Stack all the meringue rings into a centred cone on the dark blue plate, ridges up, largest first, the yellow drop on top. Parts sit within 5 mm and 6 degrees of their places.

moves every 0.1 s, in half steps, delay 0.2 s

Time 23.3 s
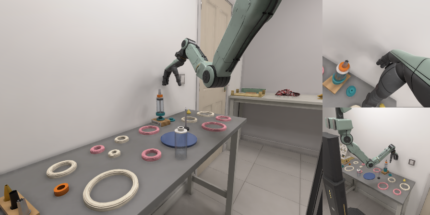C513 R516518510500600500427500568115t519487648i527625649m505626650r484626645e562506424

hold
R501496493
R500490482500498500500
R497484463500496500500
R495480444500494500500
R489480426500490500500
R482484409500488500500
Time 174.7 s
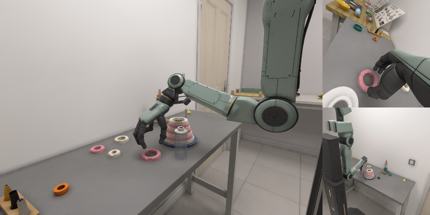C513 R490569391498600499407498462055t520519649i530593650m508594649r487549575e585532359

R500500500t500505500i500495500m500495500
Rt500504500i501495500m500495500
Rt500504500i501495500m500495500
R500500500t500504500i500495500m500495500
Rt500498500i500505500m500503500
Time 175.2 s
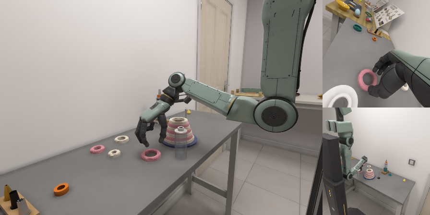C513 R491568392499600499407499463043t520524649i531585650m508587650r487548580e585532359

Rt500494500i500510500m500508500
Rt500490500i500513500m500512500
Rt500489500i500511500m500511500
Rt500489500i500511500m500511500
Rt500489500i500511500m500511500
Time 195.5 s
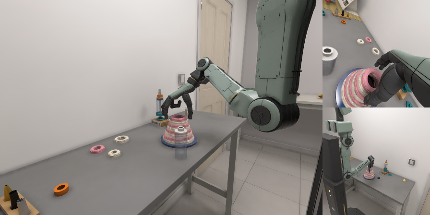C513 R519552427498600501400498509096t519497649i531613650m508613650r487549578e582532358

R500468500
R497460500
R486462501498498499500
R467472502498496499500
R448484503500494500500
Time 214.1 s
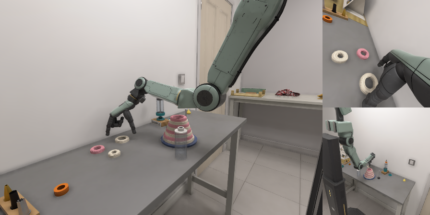C513 R447571428498600499402498480074t520492648i520619650m508553590r487549579e545523389

R501520498t500505500i500496500
R500514500i500499500
Rt500504500i500495500m500500498r500500499
Rt499501500i499498500m500500499r500500501
R500500500t500502500i500497500r500500501
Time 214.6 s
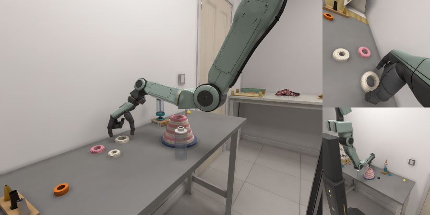C513 R447573428499600500402499480056t520504649i520607650m508553590r487549579e546523388

R500502500t500501500i500501500m500500501
R500512500t500501500
R500522500i500501500
R500526500
R500522500
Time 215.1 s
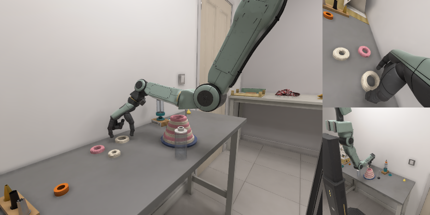C513 R447575428499600500402499480053t520507649i520605650m508553590r487549580e546523388

R500516500
R500510500
hold
hold
Rt500504500i500496500
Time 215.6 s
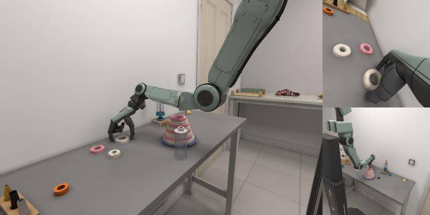C513 R447579428499600500402500480053t520507649i520605650m508553590r487549580e545523388

Rt500505500i500495500
Ri500494500
Rt500506500i500494500
Ri500494500
Rt500506500i500494500
Rt500506500i500495500
Rt500506500i500495500
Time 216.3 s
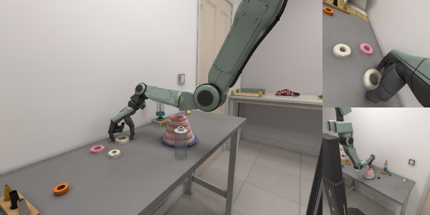C513 R447579428499600500402499480049t520509648i519600650m508553590r487549580e546523388

Rt500506500i500495500
Rt500501500i501500500
Rt500505500i501496500m500500499r500500499
Rt500508500i501494500m500500497r500500497
Rm500499496r500500496
Rt500508500i501493500m500500496r500500496
Rm500500496r500500497
Rm500500496r500501497
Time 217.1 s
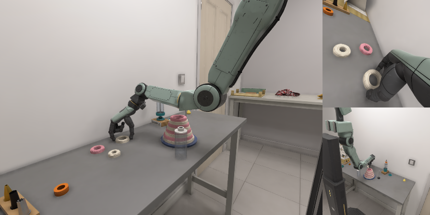C513 R447579428499600500402499480044t519512648i519596650m508552587r487549577e546523388

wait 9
R500506500t501508500m500501499r500500499
R500504500
hold
R501502498
hold
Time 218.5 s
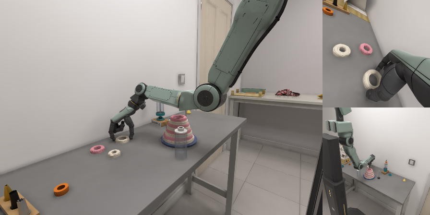C513 R447579428499600500402499480043t520512649i520595650m508553581r487550572e546523388

R500500500
hold
R500498500
hold
R500498500
R500498500i500493500
R500496500
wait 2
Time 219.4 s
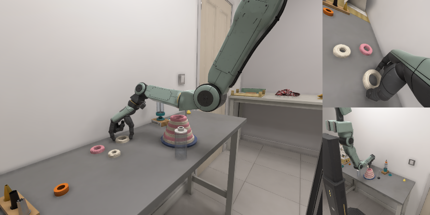C513 R447579428499600500402499480042t520513649i520595650m508553581r487550572e546523388

Rt501508500i501493499
hold
hold
R500498500
hold
R500498500
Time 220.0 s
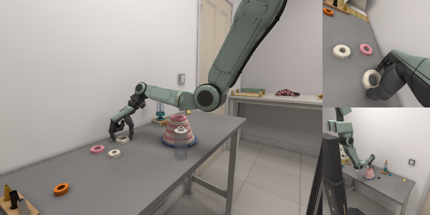C513 R447578428499600500402499480041t521514649i519594650m508553581r487550572e546523388

R500498500
R500496500
hold
hold
R500498500
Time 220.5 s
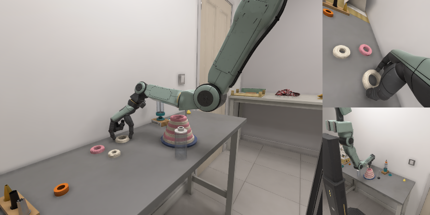C513 R447578428499600500402499480040t521514649i519594650m508553581r487550572e546523388

hold
Rt499507499i500493499
hold
hold
Ri501493500
Rm500500501r500500501
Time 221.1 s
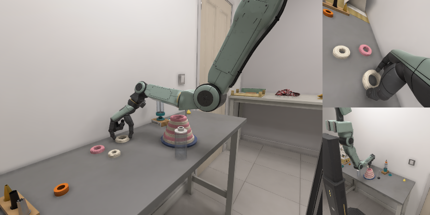C513 R447577428499600500402499480039t520515649i519593650m508553581r487550572e546523388

R500498500m500499502
Rr500500502
R500498500m500500502
hold
R500498500
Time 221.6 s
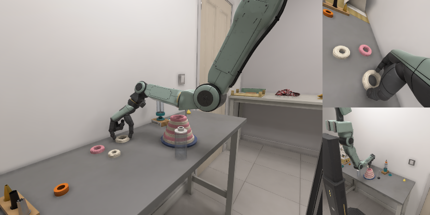C513 R447577428499600500402499480038t520515649i519593650m508552583r487550574e546523388

R500496500
Rt501508500i501493499
R502498501
hold
hold
hold
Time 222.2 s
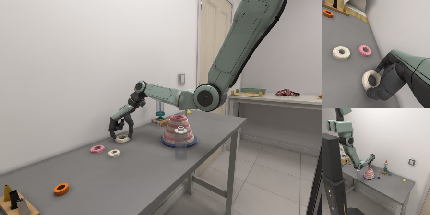C513 R447576428499600500402499480037t520516649i519592650m508553584r487550574e546523388

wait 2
Rm500500499r500500499
Rm500500498
Rm500500497r500500498
R500502500t499506499i500494499m500500497r500501497
Ri500496500m500500497
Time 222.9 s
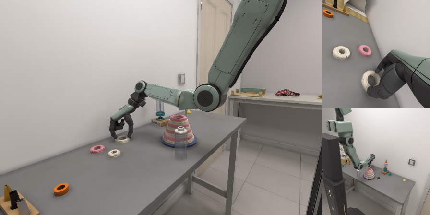C513 R447576428499600500402499480030t520521649i520587649m508553582r487550574e546523388

Ri500497500
Rt500501500
Ri500499500m500500501
Rr500499501
R501504498m500500502
hold
Rt501500500r500500501
Rt500499500i501500500m500500501
R500500500t500496501i500505501m500500502r500500502
R500498500t500489501i500513501m500500506r500499505
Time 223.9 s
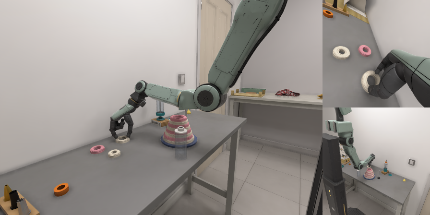C513 R447576428499600500402499480026t519524648i520585649m508553581r487550572e546523388

R500498500t500484500i499519500m500500507r500499506
Rt500486500m500500506r500499505
hold
Rt500497500i500503500
Rr500500501
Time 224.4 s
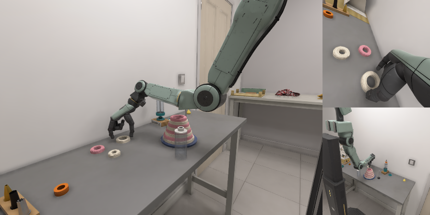C513 R447576428499600500402499480049t519510649i519602650m508553589r487548578e546523388

Rt500501500
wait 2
R503508500
R508516499499500502500
R508518499
R504514501
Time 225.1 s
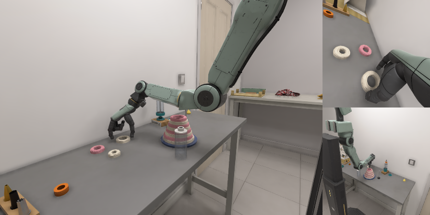C513 R448577428499600500402499480053t519507649i519605650m508553590r487548580e546523388

R502510501
R501508498
R501508498
hold
hold
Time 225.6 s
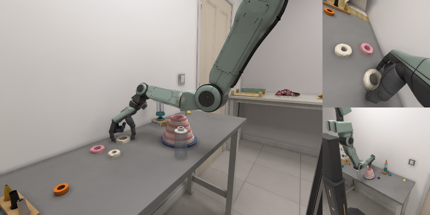C513 R448579428499600500402499480053t519507649i519605650m508553590r487548580e547523388

Rt500503500i500496500
Rt500505500i500495500
Ri500495500
R500508500t500505500i500495500
Rt500505500i500495500
Ri500495500
Rt500506500i500495500
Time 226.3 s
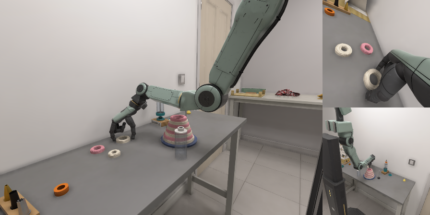C513 R449579428499600500402499480049t520508649i519600650m508553590r487548580e546523388

Ri500495500
Rt500506500i500495500
Rt500506500i500499500
Rt500505500i501497500r500500499
Rt500508500i501494500m500500497r500500497
Rm500499496r500500496
Rt500509500i501493499r500500496
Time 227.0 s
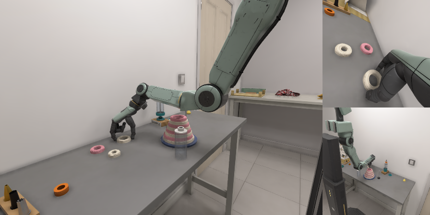C513 R449579428499600500402499480045t519510648i519596650m508553590r487548579e547523388

Rm500500496r500500497
Rr500501497
hold
Rt501509500m500500498r500501498
hold
hold
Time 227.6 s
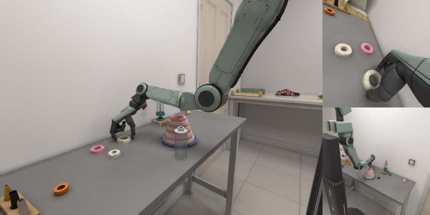C513 R449579428499600500402499480044t519510648i520594649m508552583r487549573e546523388

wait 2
R501506498
R501504498
R500502500
R498498499
R498494499
R500490500
R503486500
R506480499
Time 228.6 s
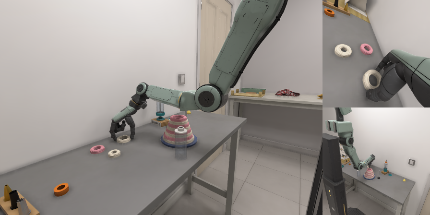C513 R448578428499600500402499480042t520512649i520594649m508552582r487550572e547524388

R516464500500504500500
R533448501500506500500
R557442501500508500500i501493500
R577440502498512499500
R587442502498514499500
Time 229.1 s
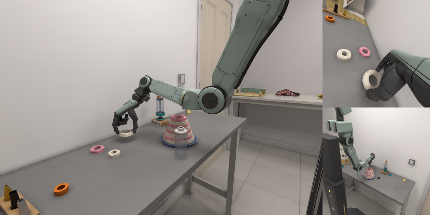C513 R454568428498600500401498484041t520513649i520594649m508552582r487550572e550525386

R585442501498514499500
R585444501498514499500
R587444499500514497500
R589446499500514497500
R591452500500514497500t501508500
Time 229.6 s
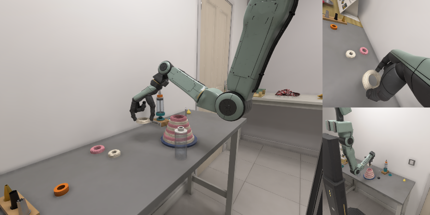C513 R478552429497600500400497497041t520513649i520593650m508552582r487550572e563530379

R595462498498514499500
R599472497498516499500
R600488495500516497500
R594502493498514496500
R575514495498510496500
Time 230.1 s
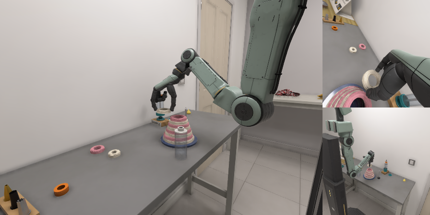C513 R504541428497600501401497512040t520514649i520593650m508552582r487550572e575532370

R549524497500508497500i500493499
R524528499
R508526499
R500516500
R500510500
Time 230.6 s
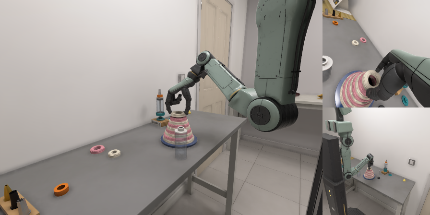C513 R519546427498600500402498519039t521514649i519592650m508552582r487550572e582532358

R500506500
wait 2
Rt500503500i500497500
Rt500501500i500501500
Rt500499500
Ri500501500
Rt500499500
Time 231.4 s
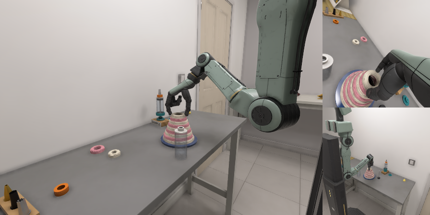C513 R519547427498600500402498519039t520514649i519592650m508552582r487550572e582532358

Rt500499500i500501500
Rt500495500i500505500
Rt500491500i501512500m500500504r500499504
Rt499489500i501515500m500500506r500499505
Rt499495500i500509500m500500506r500499506
Rt499500500i500502500
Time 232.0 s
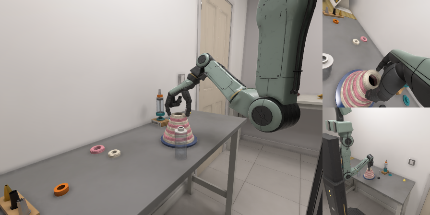C513 R519548427499600500402499519049t520508649i519600650m508552583r487549573e582532357

Rt500503500m500500502
R500494500r500500501
R500482500
R500470500
R497464500
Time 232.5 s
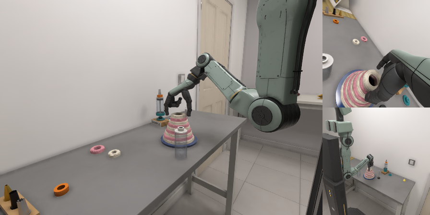C513 R519547427498600500402498519057t519504649i520608650m508552589r487548579e582532358

R487466497500502500500
R472474493500506500500
R452486486500512500500
R433500481500516500500
R420510477500520500500
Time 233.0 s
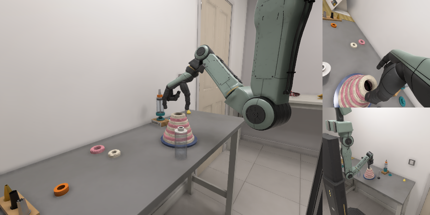C513 R516539426499600501402498522056t520505649i520608650m508552589r487548579e580532362

R414518478499522502500
R411524478500522503500
R410528477502522501500
R408532476502522501500
R407534477500524503500
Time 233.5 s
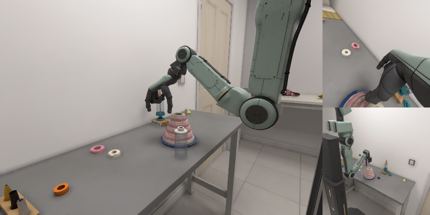C513 R494542420499600500408499540056t520505649i520608650m508552589r487548579e578532365

R406536476500524503500
R407538477500524503500
R407538477500524503500
R408538476502524501500
R408538476502524501500
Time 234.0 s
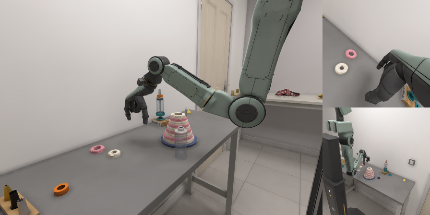C513 R468552414499600501420499559056t520505649i520608650m508552589r487548579e567531369

R410538477500524503500
R410540477499524502500
R411540475500524500500
R417538478502522501500
R434538482502518501500
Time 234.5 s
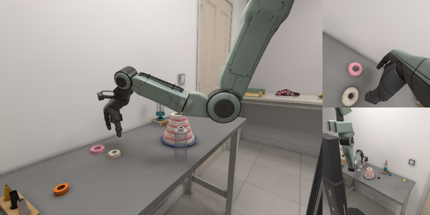C513 R443562407500600501436499576056t520505649i520608650m508552589r487548579e547527370

R453538487500514503500
R475532495500508503500
R491524498
hold
R500504500500500500500
